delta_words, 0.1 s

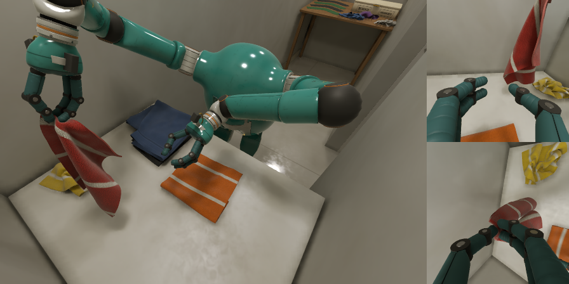R -327 277 306, -30 83 -47, 33 55 77, 0, tips 0 -8 146, 12 7 146, -12 8 146. L -111 459 334, -70 27 -66, -69 0 72, 36, tips 0 27 145, 12 -26 146, -12 -26 147. Base. Camera 1490, 2 76 65, 100 -2 0

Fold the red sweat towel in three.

R right 0t500529482i500479489m500479489 L close 1t500500500i500500500m500500500
